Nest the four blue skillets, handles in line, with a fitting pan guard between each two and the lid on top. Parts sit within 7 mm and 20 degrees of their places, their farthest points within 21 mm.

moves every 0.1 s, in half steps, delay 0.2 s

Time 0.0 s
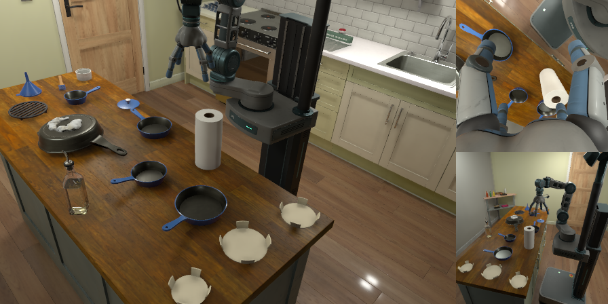C534 R478630569500600500560500420160t500407658i593500658m500593658r407500658e512574628

hold
B500500499
B500500495
B499500489
B498500482
B498500477
B498500472
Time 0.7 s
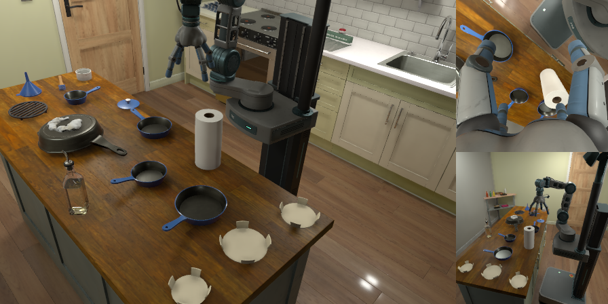C534 R477630571500600500558500418160t500407658i593500658m500593658r407500658e513574629

B498500468
B497500463
R500500502 B496500458
B496500454
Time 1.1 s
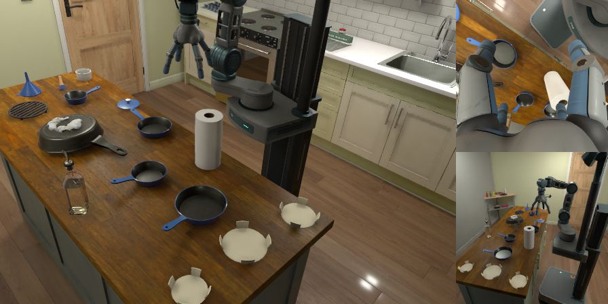C534 R474630579500600500550500414160t500407658i593500658m500593658r407500658e516574634

B496500450
B496500445
B495500441
B495500437
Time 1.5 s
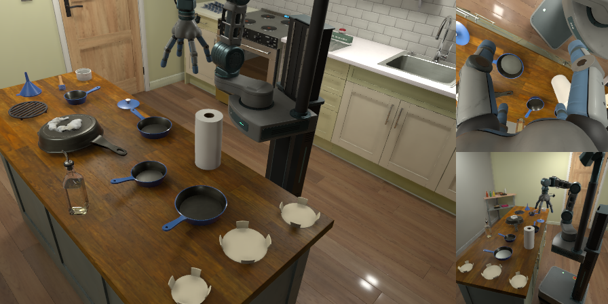C534 R471630593500600500537500407160t500407658i593500658m500593658r407500658e521574642

B495500434
R498500500 B494500431
B494500428
B494500425
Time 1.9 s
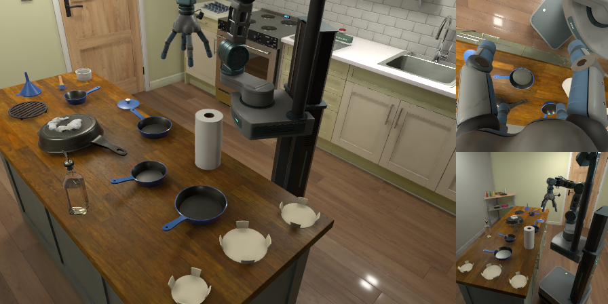C534 R471630612500600500518500402160t500407658i593500658m500593658r407500658e529574650

B494501422
B493501420
B493501419
B493501418
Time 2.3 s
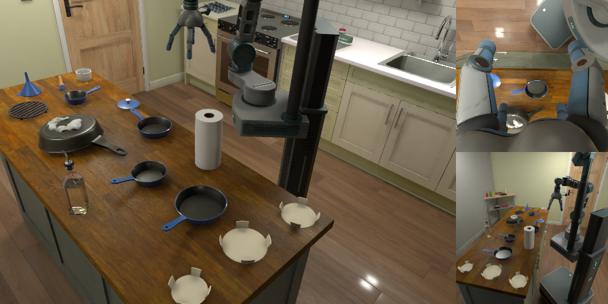C534 R475630634500600500494500400160t500407658i593500658m500593658r407500658e541574657

B493501417
B493501416
B493501416
B494501416
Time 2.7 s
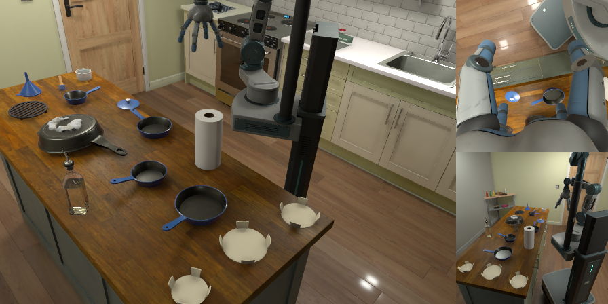C534 R485630656500600500469500405160t500407658i593500658m500593658r407500658e555574661

B494501417
B493501417
B493501419
R502498500 B494501421
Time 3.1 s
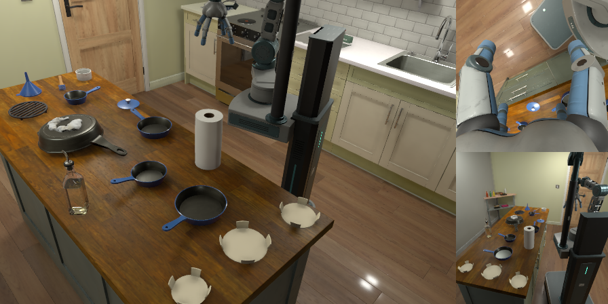C534 R501630675500600500445500416160t500407658i593500658m500593658r407500658e569574662

B494501423
R500500500 B494501424
B494501427
B494501430
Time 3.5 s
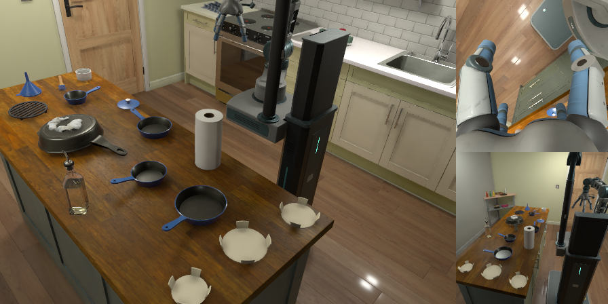C534 R520630689500600500426500432160t500407658i593500658m500593658r407500658e583574659

B495501433
B495501437
B495501440
B496501444
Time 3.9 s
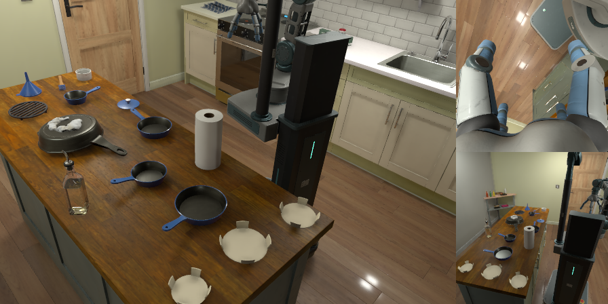C534 R539630696500600500413500450160t500407658i593500658m500593658r407500658e594574654

B496501448
R498500500 B496501452
B497501457
B497501462
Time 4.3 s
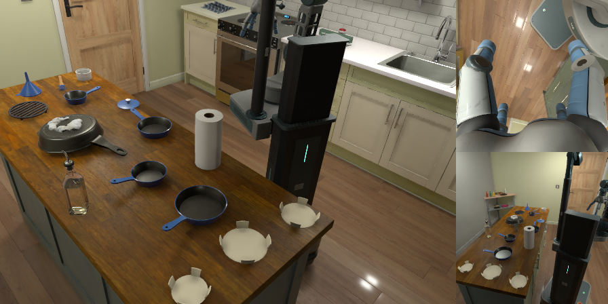C534 R555630699500600500406500466160t500407658i593500658m500593658r407500658e602574648

B498501466
B498501471
B498501476
B499501482
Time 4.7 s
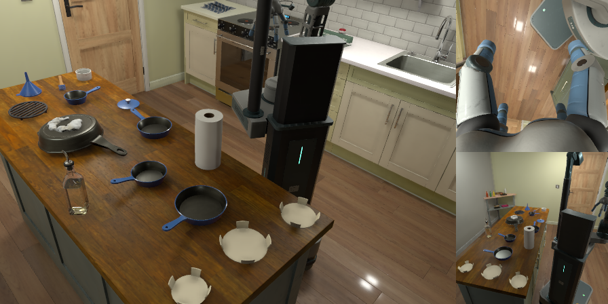C534 R566630700500600500403500477160t500407658i593500658m500593658r407500658e606574644

R498500500 B499501487
B500501492
hold
hold
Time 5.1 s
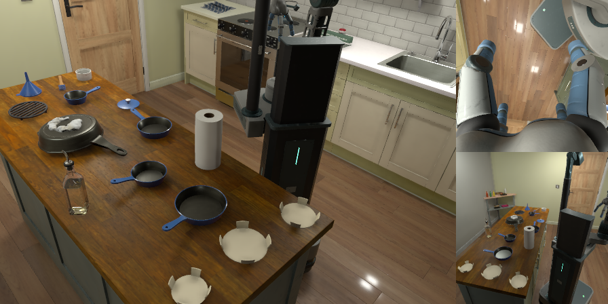C534 R571630700500600500402500482160t500407658i593500658m500593658r407500658e608574643

hold
B500500500
B497500503
B488500512
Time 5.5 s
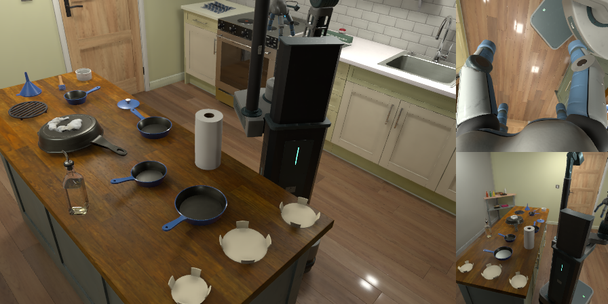C534 R571630700500600500402500482160t500407658i593500658m500593658r407500658e608574643

B477499526
B466498543
R497498496 B457497555
B449496561
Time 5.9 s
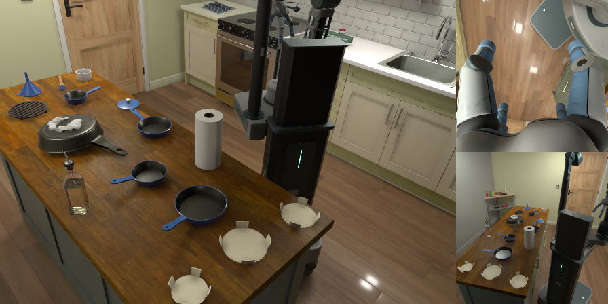C534 R568630690500600500403500476160t500407658i593500658m500593658r407500658e608574635

B443496566
B438495569
B436494571
B436494570
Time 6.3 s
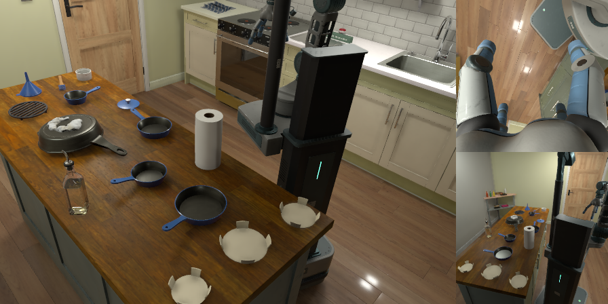C534 R558630663500600500409500458160t500407658i593500658m500593658r407500658e608574617

B438495565
R500500502 B442495559
B448496553
B456496543
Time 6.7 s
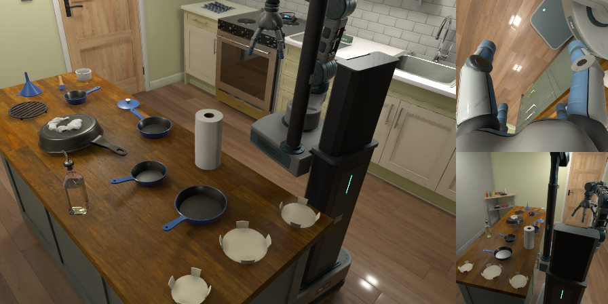C534 R555630631500600500420500440160t500407658i593500658m500593658r407500658e613574596

B466497532
B477498521
R499502504 B488498508
R501502504
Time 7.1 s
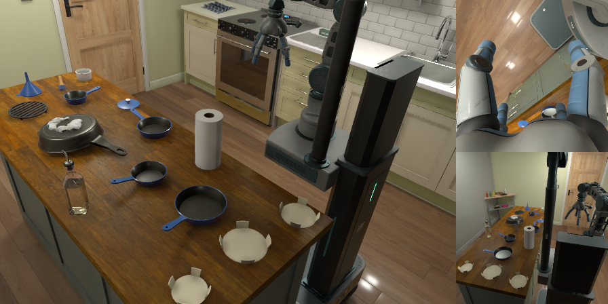C534 R556630613500600500427500431160t500407658i593500658m500593658r407500658e618574585

hold
hold
hold
B500500500
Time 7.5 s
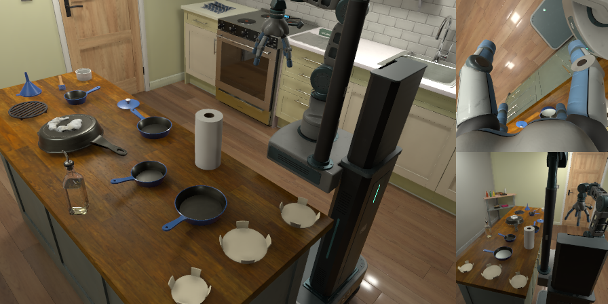C534 R557630613500600500427500432160t500407658i593500658m500593658r407500658e619574585

R498500500
R493500497500502500500
R485502495500504500500
R477502494500506500500
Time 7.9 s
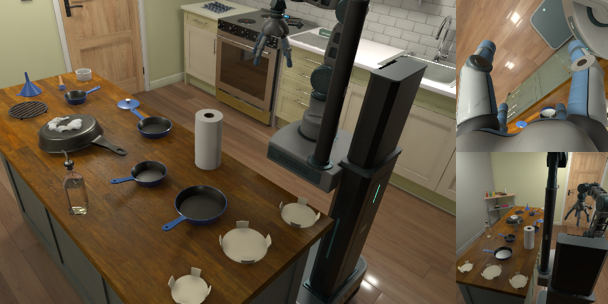C534 R557630612500600500427500432160t500407658i593500658m500593658r407500658e619574585

R470502492498508500500
R463504487498510500500
R456504484498512500500e465500507
R447504478498514500500e458502506
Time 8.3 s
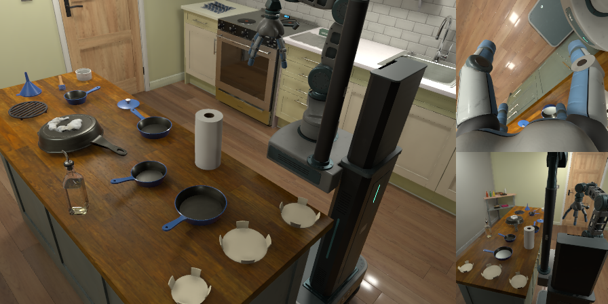C534 R550631610500600499423499436160t500407658i593500658m500593658r407500658e614573587

R439506471498514500500e456500506
R439508467498516500500e452500505
R433508460498518500500e447500500
R427508451498520498500e440502497
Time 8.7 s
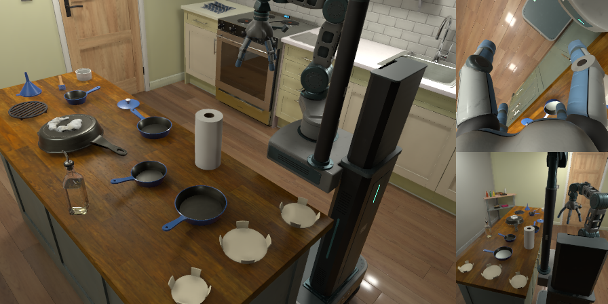C534 R538632605500600498416499445160t500407658i593500658m500593658r407500658e605573588

R426508443498522498500e438500494
R424508435498522500500e439500487
R424510425498524500500e437500482
R427510416500524498500e434500476
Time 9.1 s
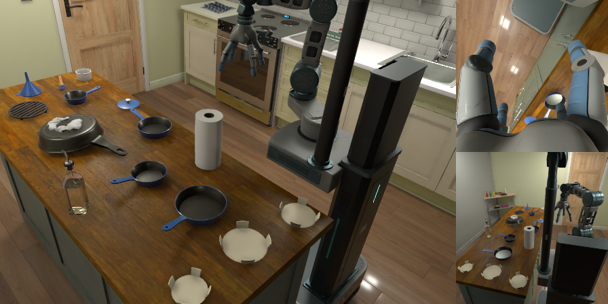C534 R522634593500600496408499460160t500407658i593500658m500593658r407500658e591573587

R431510407500524498500e435500468
R435510396498526500500e437500459
R440512387498528500500e438500453
R449512382500528498500e441500448
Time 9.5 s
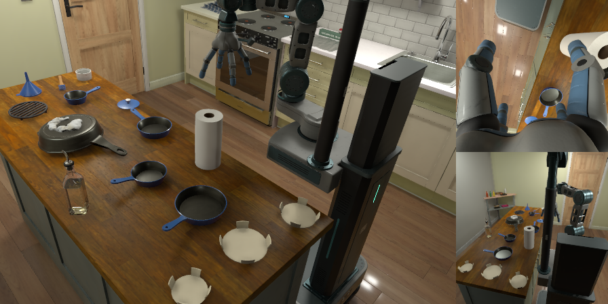C534 R506636573501600495402500478160t500407658i593500658m500593658r407500658e576573580

R456512376500528498500e448500441
R465512370500526498500e455500433
R476514366502526498500e460500430
R488514364502528500500e470500426
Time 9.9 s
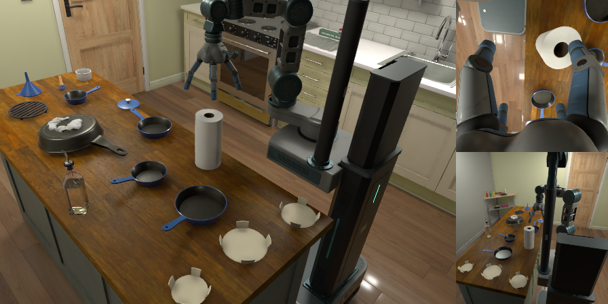C534 R496639546502600495400502500160t500407658i593500658m500593658r407500658e564573567

R498512364500528500500e477500425
R509512366500526500500e483500424
R518514370502526500500e491500422
R526514373502526500500e499500423
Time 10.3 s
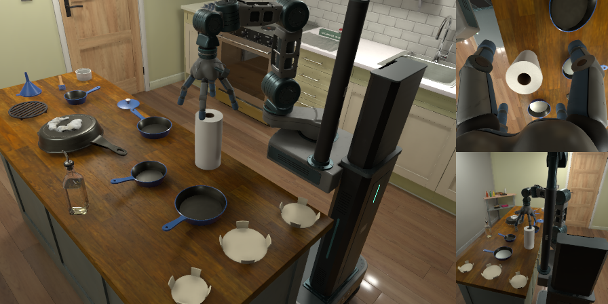C534 R495642517503600496402503521160t500407658i593500658m500593658r407500658e558573551

R536512379502524500500e506500426
R541512386502522500500e511500431
R547512393502522502500e516500436
R550510403500522502500e521500441
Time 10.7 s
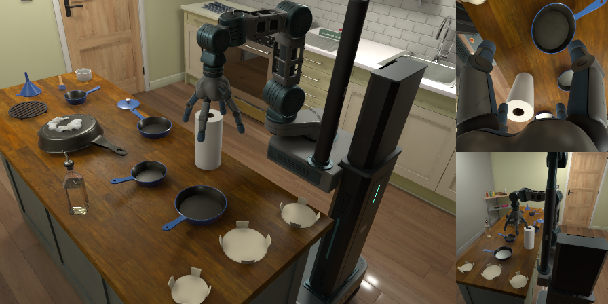C534 R502645490503600498408503539160t500407658i593500658m500593658r407500658e558573534

R554510412500520502500e526500444
R554508420502518502500e527500448
R551508429502516502500e526502454
R549508440500514500500e525502461
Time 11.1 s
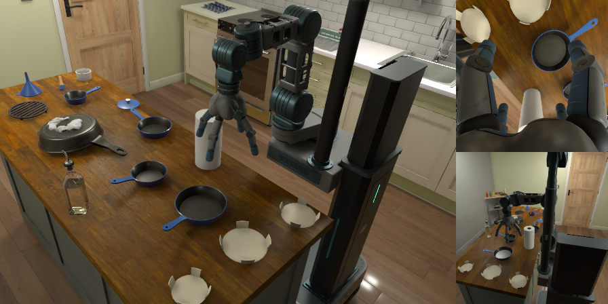C534 R513647471501600499416502554160t500407658i593500658m500593658r407500658e563573522

R547506448500514500500e526500466
R544506455500512502500e523500473
R538506462500510502500e520500478
R531504472500508500500e519500482
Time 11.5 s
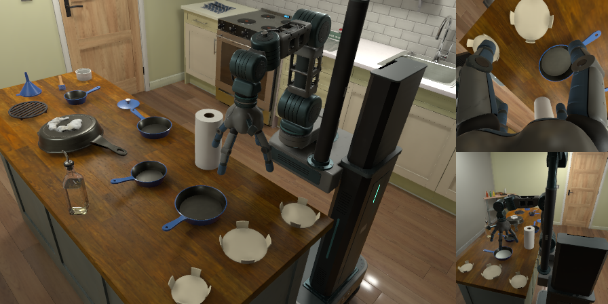C534 R523649459501600500422501562160t500407658i593500658m500593658r407500658e568573514

R524502479500506500500
R517502484
R511500492500502500500
hold
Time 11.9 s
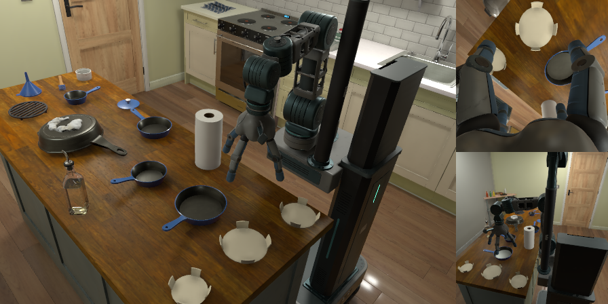C534 R529650453500600500425500566160t500407658i593500658m500593658r407500658e571574511

hold
hold
R498504500t500511500i490500500m500490500r510500500
R500508500t500512500i488500500m500488500r512500500
R500514498t500511500i489500500m500489500r511500500
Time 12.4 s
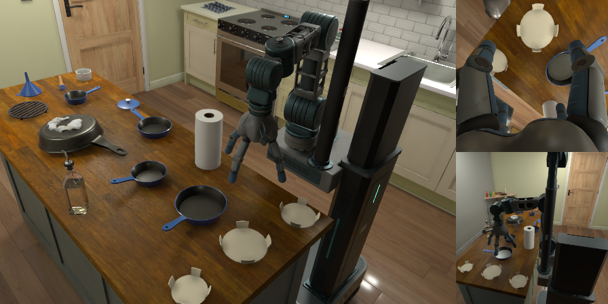C534 R529650453500600500425500566160t500407658i593500658m500593658r407500658e571574511

R497520496t500510499i490500499m500490499r510500499
R497526496t500511500i489500500m500489500r511500500
R497532494t500511500i489500500m500489500r511500500
R495540493t500512500i489500500m500489500r511500500
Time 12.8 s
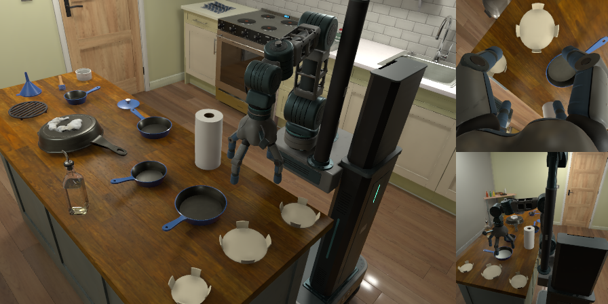C534 R529653452500600500425500566136t500423658i578500658m500578658r422500658e570574509

R495548493t500511500i489500500m500489500r511500500
R495552493t500511500i489500500m500489500r511500500
R494556491t500512500i489500500m500489500r511500500
R492558491498500502500t500512500i489500500m500489500r511500500
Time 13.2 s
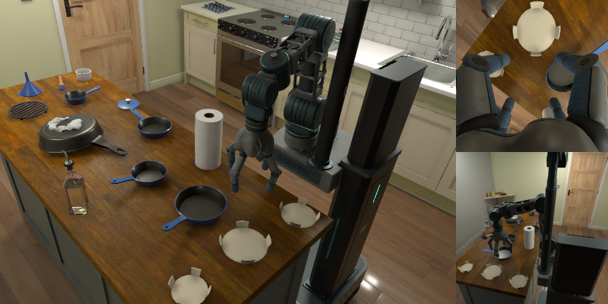C534 R528663451501600500425500566109t500438658i565500658m500565658r435500658e567575505

R492556491t500512500i488500500m500488500r512500500
R495552493t500512500i488500500m500488500r512500500
R495550493t500512500i488500500m500488500r512500500
R495544493t500513500i487500500m500487500r513500500
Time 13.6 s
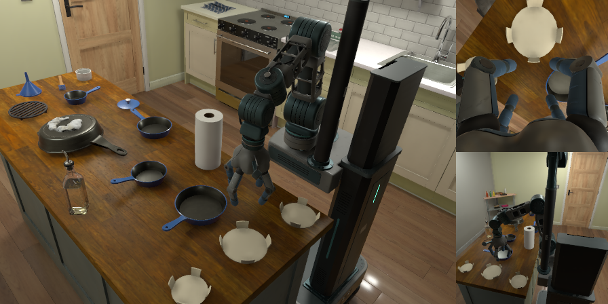C534 R526675449500600500425500566081t500452658i552500658m500552658r448500658e563576500

R497536494t500513500i487500500m500487500r513500500
R497528494t500506500i487500500m500487500r513500500
R497522496t500506500i488500500m500488500r512500500
R498514498t500508498i490500497m500490497r510500497
